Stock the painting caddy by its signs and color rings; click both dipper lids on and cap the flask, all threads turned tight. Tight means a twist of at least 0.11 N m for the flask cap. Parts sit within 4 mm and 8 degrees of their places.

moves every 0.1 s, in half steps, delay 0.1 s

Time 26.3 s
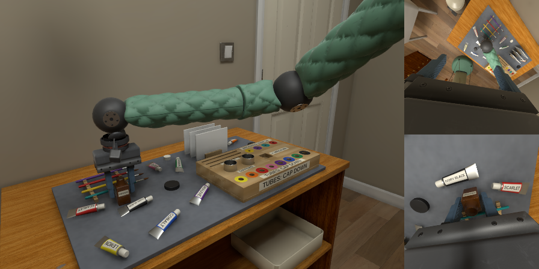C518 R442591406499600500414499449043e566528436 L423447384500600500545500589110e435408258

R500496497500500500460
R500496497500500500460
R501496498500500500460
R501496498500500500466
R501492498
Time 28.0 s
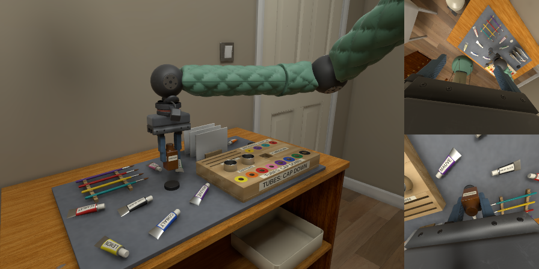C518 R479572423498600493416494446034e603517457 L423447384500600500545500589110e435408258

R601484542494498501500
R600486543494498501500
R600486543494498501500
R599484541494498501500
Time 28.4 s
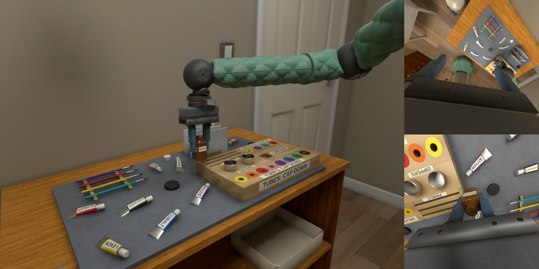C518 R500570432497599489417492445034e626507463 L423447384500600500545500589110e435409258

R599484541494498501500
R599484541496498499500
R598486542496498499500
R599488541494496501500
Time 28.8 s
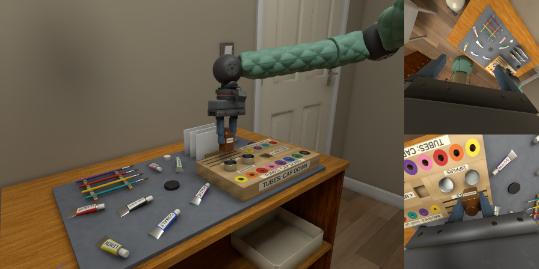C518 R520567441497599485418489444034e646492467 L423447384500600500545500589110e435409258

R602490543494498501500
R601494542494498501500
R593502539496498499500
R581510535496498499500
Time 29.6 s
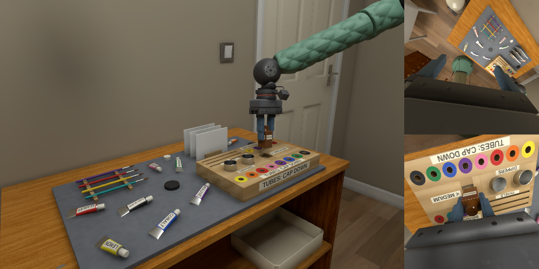C518 R550574454497598479420485442034e666465468 L423447384500600500545500589110e435409258

R502512497
R501502498
hold
hold
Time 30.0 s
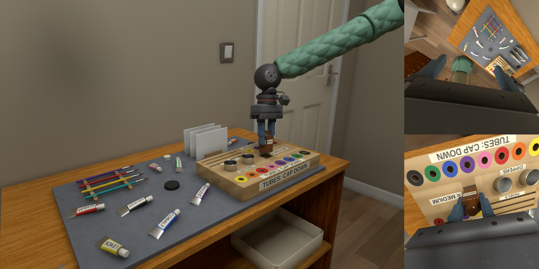C518 R550576454497598479420485442034e666467468 L423447384500600500545500589110e435409258

R501502496
R502510494502500501500
R502512497
R503508500
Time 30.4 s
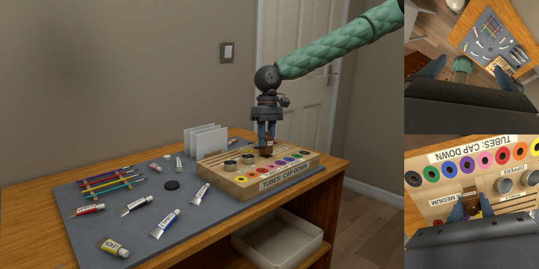C518 R550578454497598480420485442034e666468468 L423447384500600500545500589110e435409258

R503502502
R503500502
R502500501502500501500
R501504498506500499500
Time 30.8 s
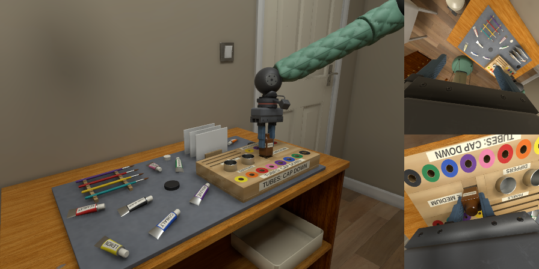C518 R550579455496598480420485442034e666468468 L423447384500600500545500589110e435409258

R501510496517500497500
R500512493525500496500
R499512492527500497500
R499508492521500498500
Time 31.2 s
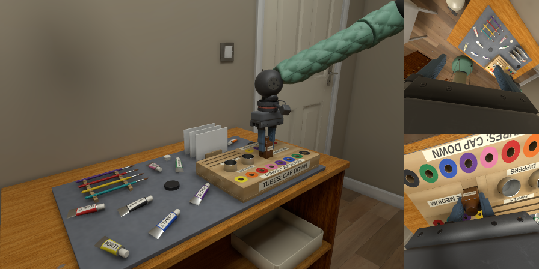C518 R550582454499600495420496441034e665472467 L422447384500600500545500589110e435409258

R500502493513502499500
R501498496506500499500
R501496496
hold
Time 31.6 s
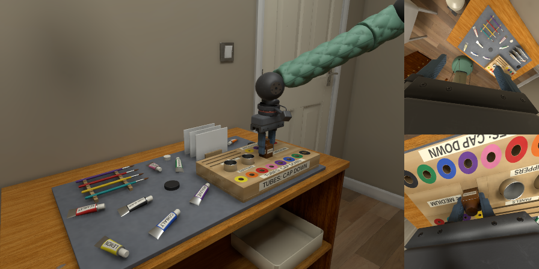C518 R550583453499600500419500441034e664473467 L423447384500600500545500589110e435409258

hold
hold
R501496498500500500510
hold
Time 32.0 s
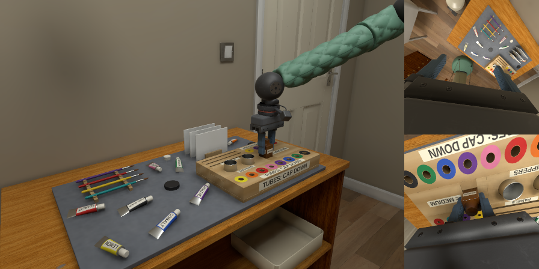C518 R550583453499600500420500441034e664473467 L423447384500600500545500589110e435409258

hold
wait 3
R502484497
R502468497
R501454498
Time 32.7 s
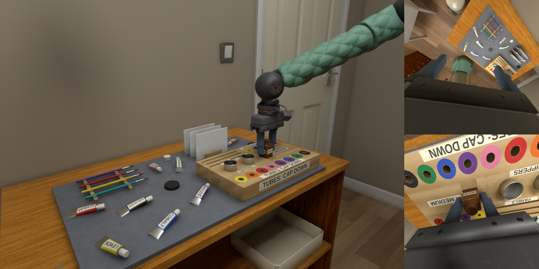C518 R550581453499600500420500441044e665472467 L423447384500600500545500589110e435409258

R501448498
R501448496
R502454497
R501470498
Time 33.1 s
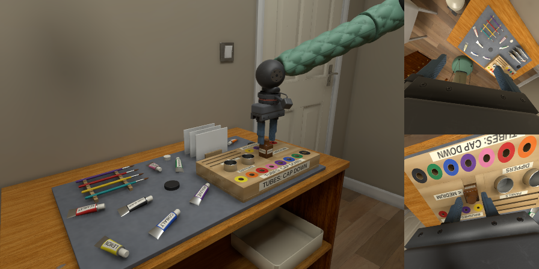C518 R550571453499600500419500441044e666465468 L423447384500600500545500589110e435409258

hold
hold
hold
R479492515500518500473
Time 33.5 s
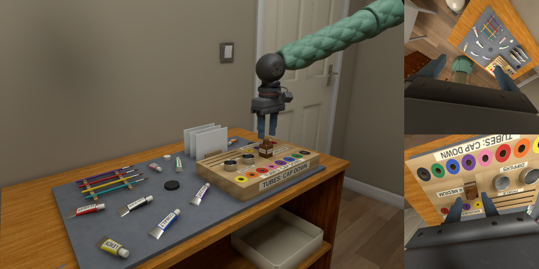C518 R550569453499600500420500441044e666465468 L423447384500600500545500589110e435409258

R458486534500536500500
R439480549500550500500
R428478561501560498500
R420476565501566498500
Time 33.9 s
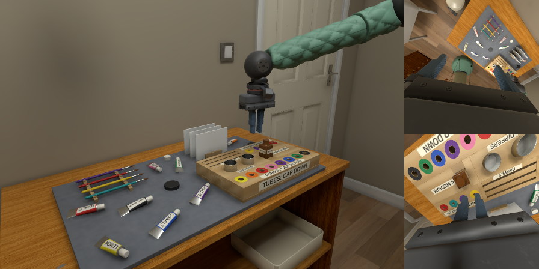C518 R538566463500600500404500471017e660475468 L423447384500600500545500589110e435409258

R415474569502570501500
R415474572502572501500
R414472573502572501500
R413472570500572500500
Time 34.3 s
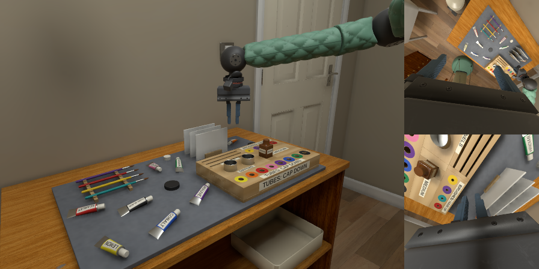C518 R520561478500600500402500521017e646489468 L423447384500600500545500589110e435409258

R415474569500570500500
R415480569503570500500
R419486567503568500500
R431502556503558500500
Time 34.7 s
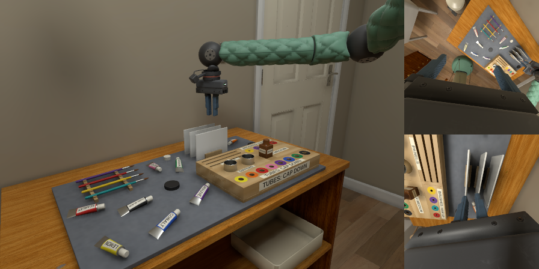C518 R502558493500600499424501565017e627499467 L423447384500600500545500589110e435409257

R445518544502546501500
R468530526502528501500
R489530512
R499520502502502501500
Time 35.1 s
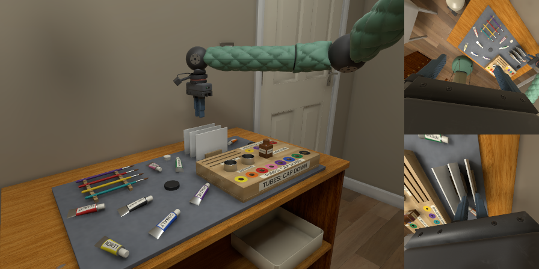C518 R494563500500600499441501581017e617504465 L423447384500600500545500589110e435408257

hold
hold
hold
R500518497501500498496
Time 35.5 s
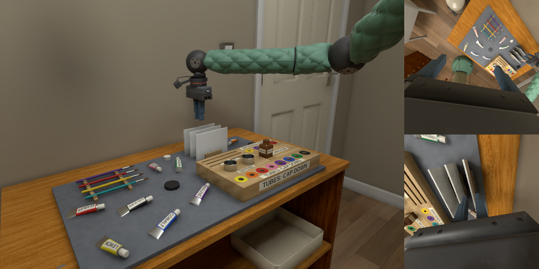C518 R494565500500600500441500581017e617505464 L423447384500600500545500589110e435409257

R500538497
R501546496
R503538500502500501500
R502532497
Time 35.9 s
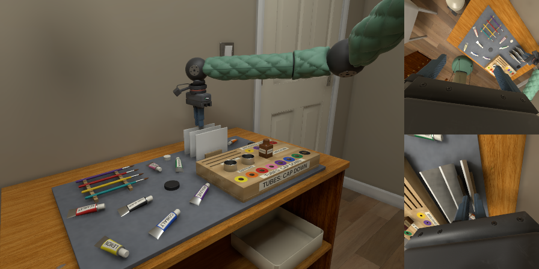C518 R494574500501600500441500581013e616508463 L423447384500600500545500589110e435409257

R502522497
R502510497
hold
hold
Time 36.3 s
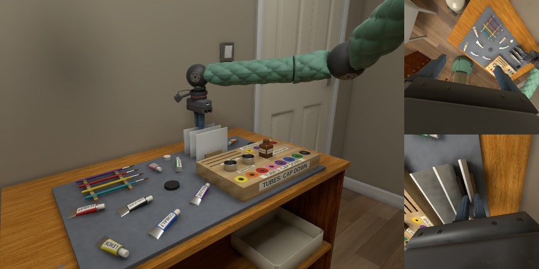C518 R494577500500600500441500581013e616509462 L423447384500600500545500589110e435408257

R501496498500500500487
hold
hold
hold
R501492496
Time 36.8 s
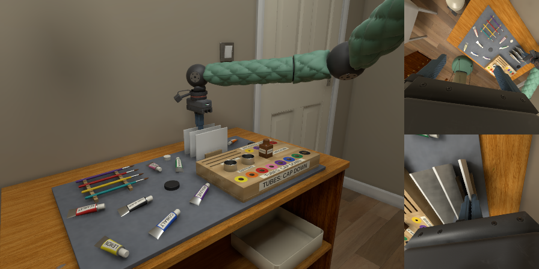C518 R494577500500600500441500581003e615509462 L423447384500600500545500589110e435409257

R501474496
R501452498
R502430497
R503414492
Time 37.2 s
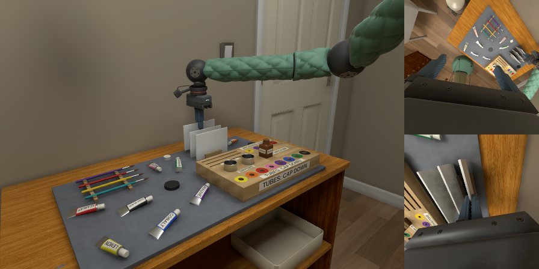C518 R494569500500600500441500581003e617507463 L423447384500600500545500589110e435409257

R509402482
R515398466499500502500
R524410441498500503500
R535426419498500503500
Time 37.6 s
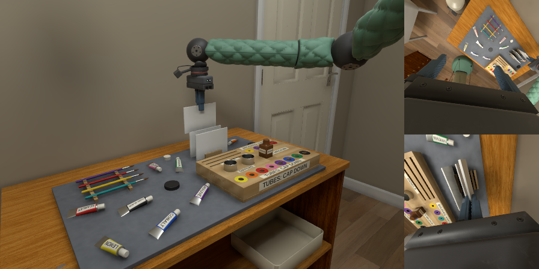C518 R497550493499600500441499581003e622500466 L423447384500600500545500589110e435409257

R541456401498500503500
R544480396496500502500
R545502392495498504500
R543518390495498504500
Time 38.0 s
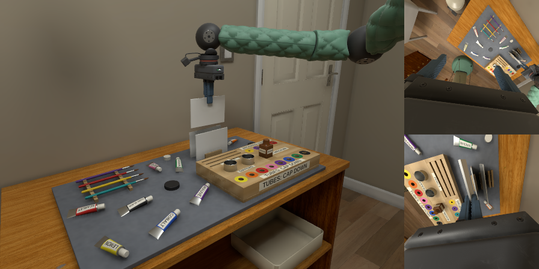C518 R505545473497600499441499581003e634498467 L423447384500600500545500589110e435409257

R538536404495500504500
R531550421
R521558448
R510556473
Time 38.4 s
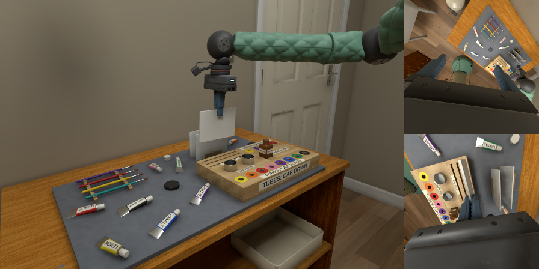C518 R512554457495600496441500581003e641500465 L423447384500600500545500589110e435409258

R505546489
R502532494
R502514497
R502502497
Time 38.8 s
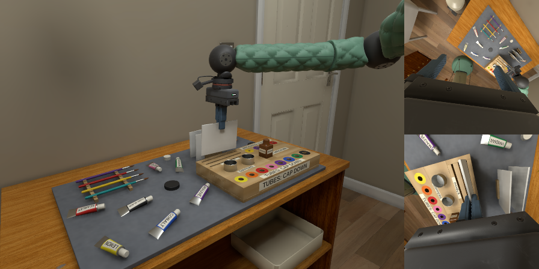C518 R512562456495600496441500581003e642502463 L423447384500600500545500589110e435409258

hold
hold
R501498496500500503500
R501500496
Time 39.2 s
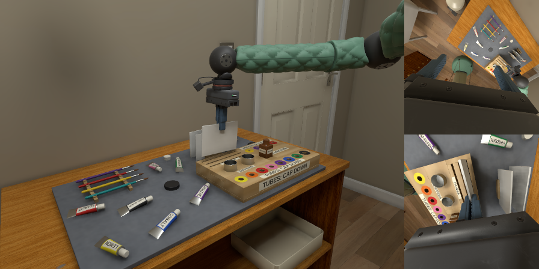C518 R512562456494600496441500581003e642502463 L423447384500600500545500589110e435409258

R501502496
R501504498
R502508497
R502510497
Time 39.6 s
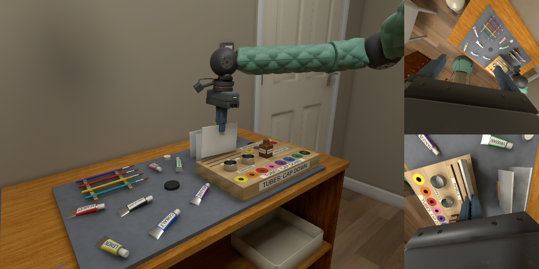C518 R512564456494600496441499581003e642503463 L423447384500600500545500589110e435409258

R501506496
hold
R501496498
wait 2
R506500499
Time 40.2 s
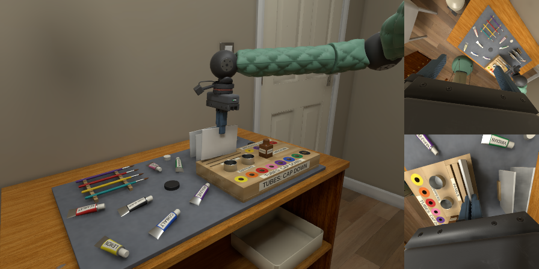C518 R512565456494600496441499581003e642503463 L423447384500600500545500589110e435409258

R507504500
R503508500502500497500
R496512495506500492500
R493520492507500490500
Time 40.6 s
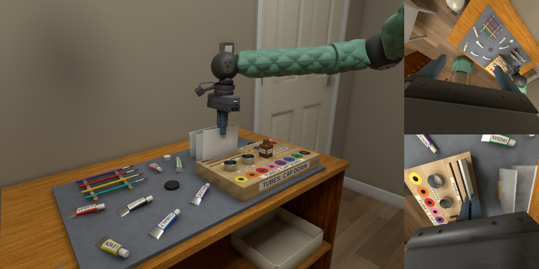C518 R513567456495600497441500581003e641504462 L423447384500600500545500589110e435409258

R493526492506500495500
R496528495504500498500
R501524496
R502512497
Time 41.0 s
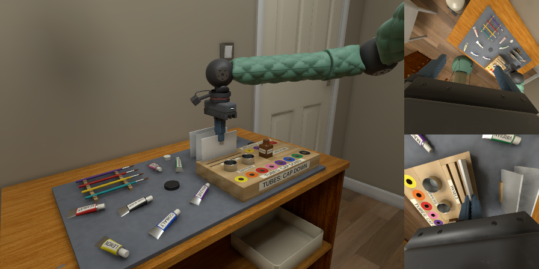C518 R511573455499600501441499581003e638508461 L423447384500600500545500589110e435409258

R502502497
hold
hold
R500496497500500500510
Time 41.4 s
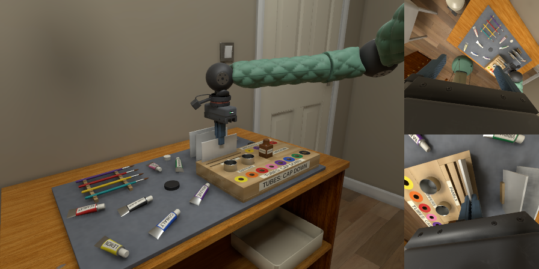C518 R512575455499600501441499580003e638508461 L423447384500600500545500589110e435409258

R500496497500502500508
R501496498
R501496498500500500500
hold
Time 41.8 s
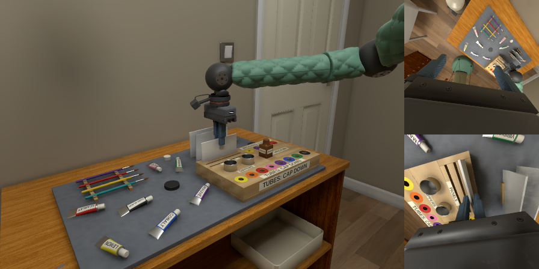C518 R511575455500600501441499581011e638508461 L423447384500600500545500589110e435409258

R502496497
hold
hold
hold
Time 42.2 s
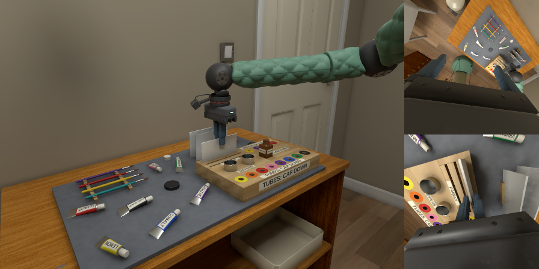C518 R511575455500600501441499581011e638508461 L423447384500600500545500589110e435409258

hold
hold
hold
hold
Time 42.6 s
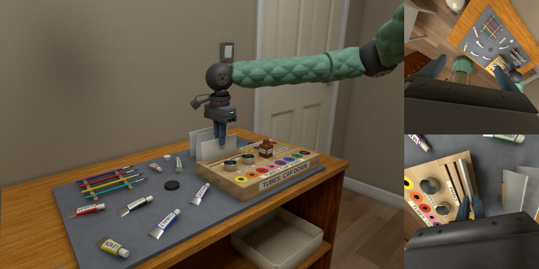C518 R511575455500600501441499581011e638508461 L423447384500600500545500589110e435409258

hold
hold
hold
R501476498500500500506
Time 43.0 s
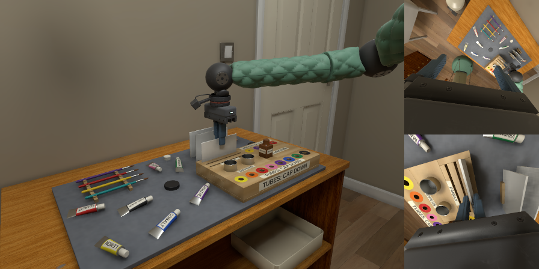C518 R511575455500600501441499581011e638508461 L423447384500600500545500589110e435409258

R499456502
R493446522
R484452548
R476462577
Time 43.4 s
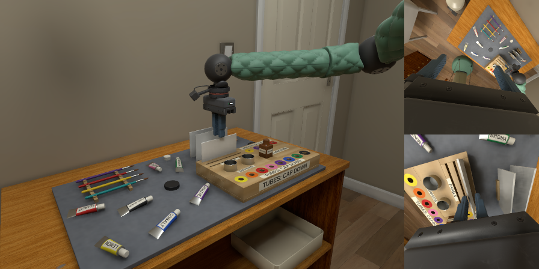C518 R510566460500600501441499581017e637505463 L423447384500600500545500589110e435409258

R470472595
R468480601
R471484597500500500500
R476490584
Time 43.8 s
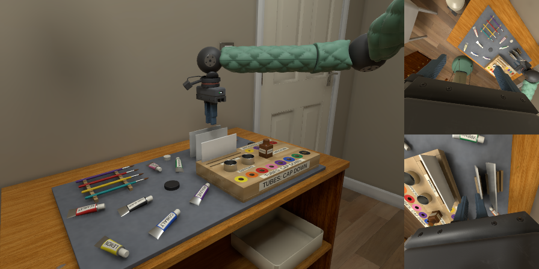C518 R503562480500600500441500581017e630504464 L423447384500600500545500589110e435409258

R479496569
R486508547
R493516527
R497514510
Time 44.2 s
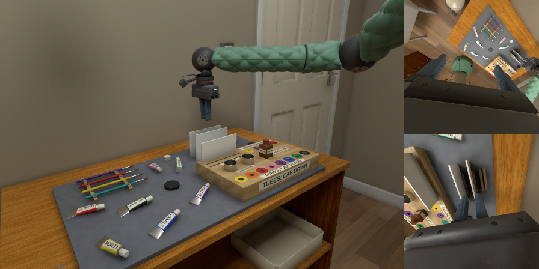C518 R500564492500600500441500581017e625504464 L423447384500600500545500589110e435409257

R499502502500502500500
R501496498
hold
R502500497500500500496
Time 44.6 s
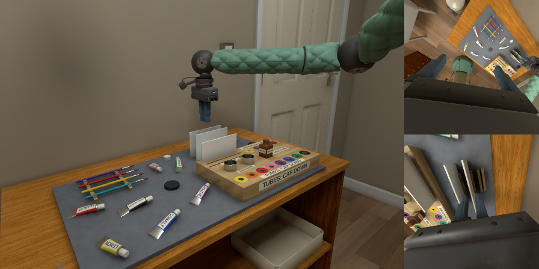C518 R500565492500600500442500581017e624505464 L423447384500600500545500589110e435409257

R501516496
R502536494502498501500
R502544494
R502540497
